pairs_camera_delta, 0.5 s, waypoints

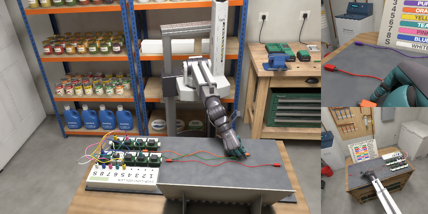R 399 221 1271, 63 69 36, -12 54 -83, 7, tips 15 30 122, 15 66 123, 6 37 87, -9 31 79, -18 32 70. Base. Camera 925, -7 -84 -54

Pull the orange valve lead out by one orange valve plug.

position x=+0 y=+1 z=+1 grip=-7 thumb thumb_x=+0 thumb_y=+5 thumb_z=+0 index index_x=+1 index_y=-5 index_z=-1 middle middle_x=+0 middle_y=+0 middle_z=-1 ring ring_x=+0 ring_y=+0 ring_z=+0 little little_x=+0 little_y=+0 little_z=+0 | base forward=+0 left=+0 turn_left=+0.0
